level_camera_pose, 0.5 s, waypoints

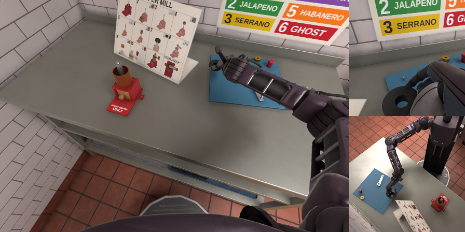R 173 442 539, -46 71 54, 75 -2 66, 35, tips 12 6 104, 13 70 106, 6 37 55, -8 34 49, -18 33 45. Base. Head -2 57. Camera 514, 0 84 54, 100 0 0
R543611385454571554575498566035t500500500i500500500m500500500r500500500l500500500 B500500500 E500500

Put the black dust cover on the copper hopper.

R519593375444573538552495585020t500513500i500487499m500500499r500501498l500501498
